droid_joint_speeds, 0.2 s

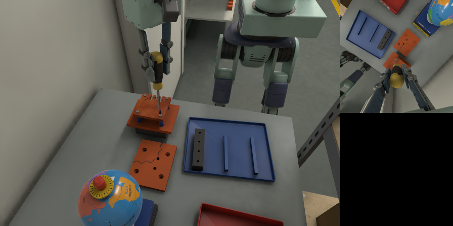R joints 64 42 46 78 -31 72 -64, 488 -341 267, 0 -1 -100, 74 -67 1, 32. Torso joints 396. Base. Camera 902 -241 589, -65 -12 -75, -14 99 -3

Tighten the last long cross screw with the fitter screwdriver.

[0.21, 0.12, 0.37, 0.04, -0.26, 0.07, -1.93, 0.83, 0.000, 0.000, 0.000, 0.00]
